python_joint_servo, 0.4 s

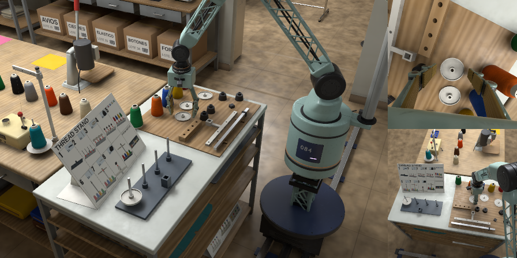R joints 65 34 114 0 32 -79, 322 -621 44, 0 0 -100, 25 -97 0, 106. Torso joints 67. Camera 1783 256 1155, -71 -40 -58, -48 88 0
arm.servo_j([1.130, 0.593, 1.993, -0.006, 0.557, -1.381])
arm.gripper.move(0.106)
torso.move(0.067)

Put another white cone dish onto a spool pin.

arm.servo_j([1.130, 0.605, 2.002, -0.006, 0.531, -1.382])
